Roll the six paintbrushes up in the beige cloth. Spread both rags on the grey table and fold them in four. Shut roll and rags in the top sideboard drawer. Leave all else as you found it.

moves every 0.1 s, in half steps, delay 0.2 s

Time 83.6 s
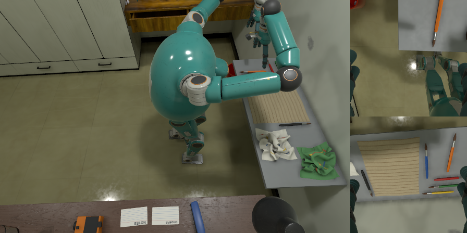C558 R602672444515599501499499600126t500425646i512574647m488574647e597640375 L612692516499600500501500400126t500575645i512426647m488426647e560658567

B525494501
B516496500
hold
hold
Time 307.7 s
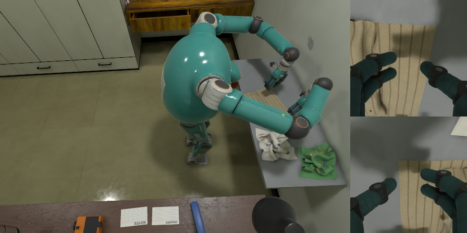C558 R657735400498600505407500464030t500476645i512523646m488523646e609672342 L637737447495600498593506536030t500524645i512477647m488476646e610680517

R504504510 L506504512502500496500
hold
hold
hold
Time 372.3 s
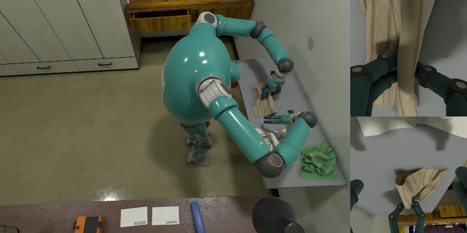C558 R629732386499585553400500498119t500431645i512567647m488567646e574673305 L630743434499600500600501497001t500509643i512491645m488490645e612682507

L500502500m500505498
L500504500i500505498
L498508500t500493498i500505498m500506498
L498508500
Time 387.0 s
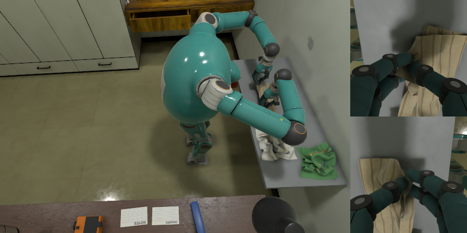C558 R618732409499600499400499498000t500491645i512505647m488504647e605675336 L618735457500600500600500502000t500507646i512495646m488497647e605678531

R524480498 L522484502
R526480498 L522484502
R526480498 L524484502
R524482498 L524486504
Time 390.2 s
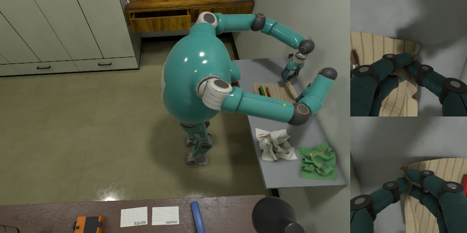C558 R667733408499600499400499498000t500491645i512505647m488504647e614672356 L663737461500600501600500502000t500507646i512495646m488497647e611675515

R512524498 L512520502
R510526498 L510522502
R510526498 L510522502
R508526498 L508520502
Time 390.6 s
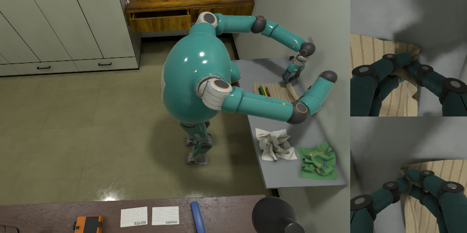C558 R670738408499600499400499498000t500491645i512505647m488504647e614674359 L665741461500600501600500502000t500507646i512495646m488497647e612677513

R508524498 L508520502
R508524498 L508520502
R506522498 L508518502
R504514498 L504512502
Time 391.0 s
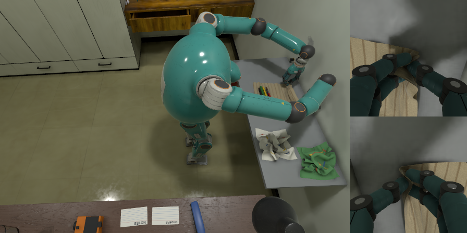C558 R672743408499600499400499498000t500491645i512505647m488504647e614677361 L667745461500600501600500502000t500507646i512495646m488497647e612678510

hold
R500502498
hold
hold
hold
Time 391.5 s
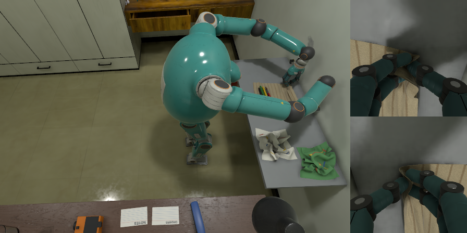C558 R672746408499600499400499498000t500491645i512505647m488504647e614678363 L668747461500600501600500502000t500507646i512495646m488497647e612679509

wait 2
R500498500502500500500t500513494i500489495m500490495 L502498500t500486493i500509496m500512494
R502496500t500504497i500499497m500500497 L504496498498500500500t500496497i500500498m500501497
R502494500t500493499i500510499m500511499 L504496498t500508499i500490500m500489499
R502494500500502498500t500489501i500514500m500514500 L506496498t500513500i500487500m500485499
R502492502t500487502i500514501m500514501 L506492498t500514501i500486501m500485500
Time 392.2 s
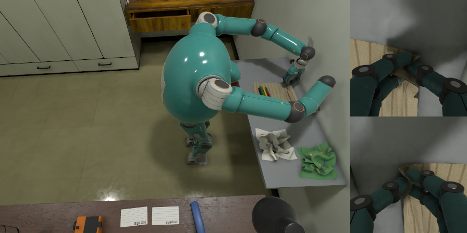C558 R673745408499600500400499498000t500491645i512505647m488505647e614678362 L669746460500600500600500502000t500507646i512495646m488496647e612679509

R502492500t500493501i500508501m500507501 L504490498t500507501i500493501m500491501
R502490500t500498500i500502500 L504490498t500502500m500497500
R502490500 L504490498
R500488502 L502490500
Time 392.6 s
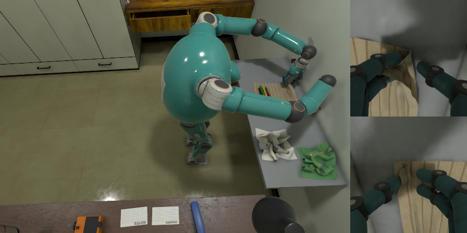C558 R673744408500600500400500499021t500480646i512519647m488519647e614677362 L670745460500600500600500502021t500520646i512481647m488482646e612678508

R500488500 L500490500
R498490500 L500488500
R498490500 L500488500
R498490500 L498488500
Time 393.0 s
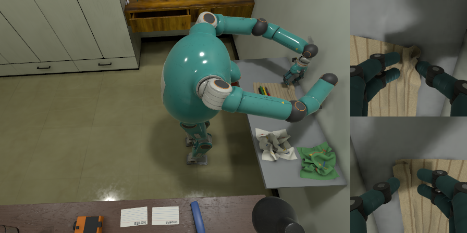C558 R673741408500600500400500499021t500480646i512519647m488519647e615676362 L670743460500600500600500502021t500520645i512481647m488482646e613677508

R496488500 L498490500
R496490500 L498490500
R498490500 L498490502
R498490500 L498490502
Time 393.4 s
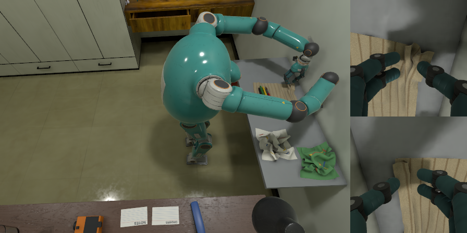C558 R673739408500600500400500499021t500480646i512519647m488519647e615675361 L670740460500600500600500502021t500520645i512481647m488482646e613676508

R498490500 L498490500
R498492500 L498492498
R498492500 L498492500
hold
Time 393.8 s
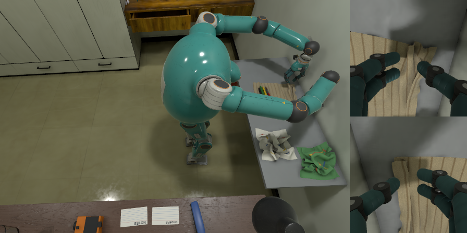C558 R672737408500600500400500499021t500480646i512519647m488519647e615674360 L670738460500600500600500502021t500520645i512481647m488482646e613675509

L500498500
hold
hold
R484494502t500496500i500504500m500504500 L484494502t500504500i500496499m500496500
R470490502t500491500i500509500m500509500 L470490506t500513500i500488499m500487500
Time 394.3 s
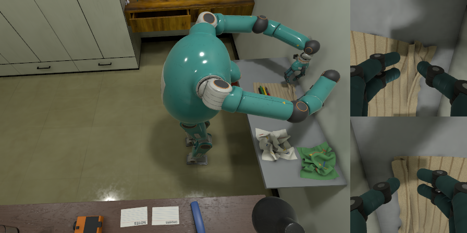C558 R672736408500600500400500499021t500480646i512519647m488519647e615673360 L670737460500600500600500502021t500520645i512481647m488482646e613674509

R464488499 L462488509t500520500i500480500m500479500
R462488501 L458488509t500518500i500482500m500482500
R460486501500498502500 L456486509i500488500
R458486501 L456484507m500495500
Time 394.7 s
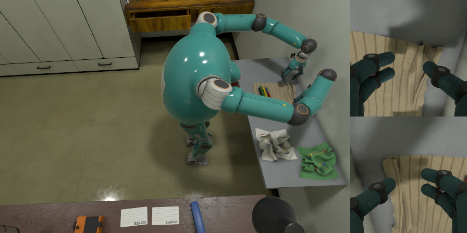C558 R667734409501600500400501499035t500473646i512525647m488525647e614673355 L664735461500600500600500502043t500531646i512471646m488471646e612674515

R456488501 L454486509
R454490505 L452488509498502500500
R454494509 L450492509496502500500
R452498511 L450496509492500500500
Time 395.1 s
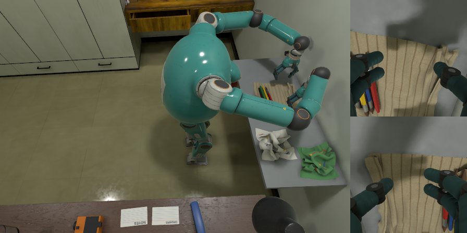C558 R657731409500600500400500498039t500471646i512528647m488528647e612672349 L654732463500600500600500502065t500542646i512460646m488460646e609673523

R452502513 L452498509490500502500
R454506515 L452500509488500502500
R454508515 L452502509488500500500
R454508515 L454504509488500500500
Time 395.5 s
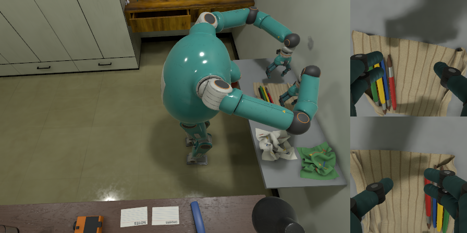C558 R647730411500600500400500498039t500471646i512528647m488528647e611672346 L644731465501600494600499501065t500542646i512459646m488460646e605674533

R458506515 L456502507490500502500
R460506515 L458502507490500502500
R462506513 L462502505490500500500
R466506511 L466504505492500500500
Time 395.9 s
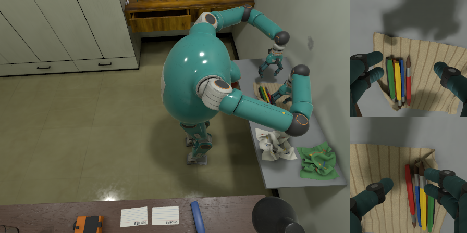C558 R637732415500600500400500498039t500471646i512528647m488528647e610674345 L633732466500599486600500502065t500542646i512459646m488460646e599676542

R480504508 L480502504494500500500
L494500502
hold
hold
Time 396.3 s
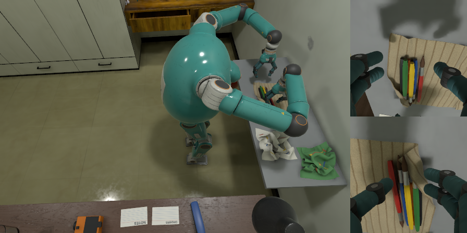C558 R630733417500600500400500498039t500471646i512528647m488528647e610675345 L626732467501598479600499502065t500542646i512459646m488460646e594677547

R492498506t500492500i500508500m500508500
R484498510t500484500i500516500m500516500
R482500514t500477500i500523500m500523500
R480500514t500477500i500524500m500524500
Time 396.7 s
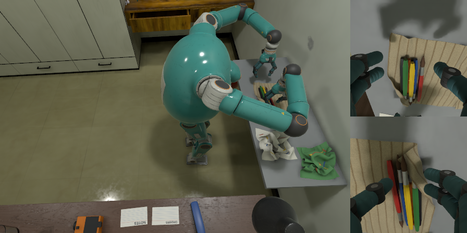C558 R630733418500600500400500498042t500470646i512529647m488529647e610675345 L626732467501598479600500502065t500542646i512459646m488460646e594677548

R478500514m500516499
R478500516
R478500516i500503499
R476498516
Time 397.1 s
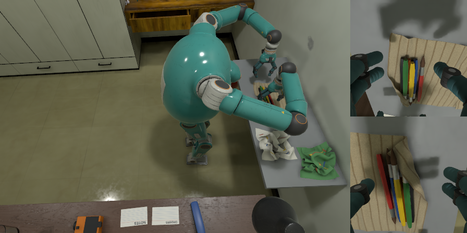C558 R625733421500600500400500498094t500444646i512555647m488555647e611676347 L626732467501598479600500502065t500542646i512459646m488460646e594677548

R474500518m500501500
R474500518
R474500518500502500500
R474500518
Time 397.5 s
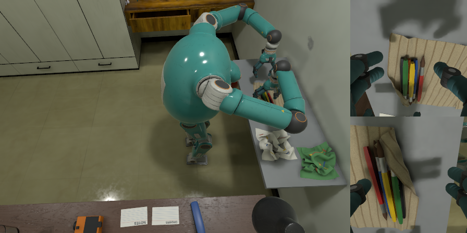C558 R620733424500600500400500498099t500442646i512558647m488558647e611677350 L626732467501598479600500502065t500542646i512459646m488460646e594677548

R476500518
R478502518
R478504520
R480508522
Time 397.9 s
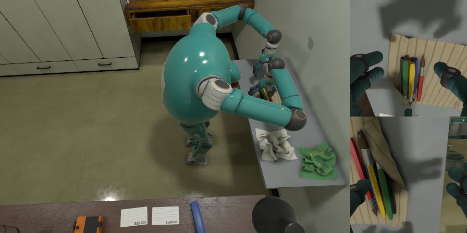C558 R614733428500600500400500499099t500441646i512558646m488558647e612677353 L626732467501598479600500502065t500542646i512459646m488460646e594677548

R484510522
R488512522
R488512522
R490512522
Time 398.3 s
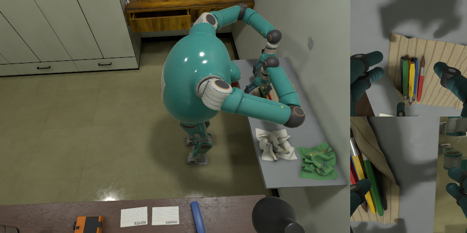C558 R610734433500600500400500499099t500441646i512558646m488558647e613679358 L626732467501598479600500502065t500542646i512459646m488460646e594677548

R490512522
R490512520
R490510518
R492508516
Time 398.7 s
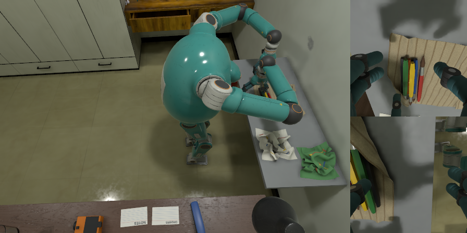C558 R607737438500600500400500499099t500441646i512558646m488558647e614681363 L626732467501598479600500502065t500542646i512459646m488460646e594677548

R494506510
hold
R500500500
hold
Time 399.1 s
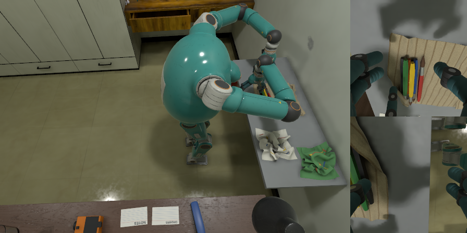C558 R605739441500600500400500499099t500441646i512558646m488558647e614683366 L626732467501598479600500502065t500542646i512459646m488460646e594677548

R500502500
R502506500
R502512500
R500516498
R500518498
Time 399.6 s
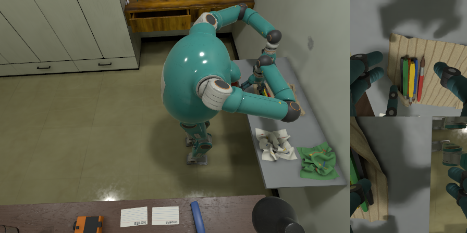C558 R606740441500600500400500499099t500441646i512558646m488558647e614683366 L626732467501598479600500502065t500542646i512459646m488460646e594677548

R502518500
R502518500
R500516496
R500514492
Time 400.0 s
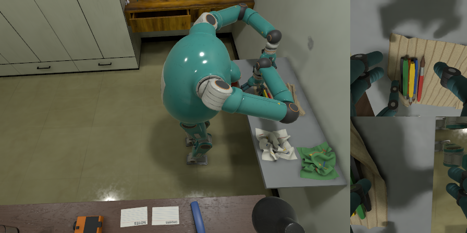C558 R606744441500600500400500499099t500441646i512558646m488558647e613685366 L626732467501598479600500502065t500542646i512459646m488460646e594677548

R500510490
R500508486
R500504482500498500500
R500500480
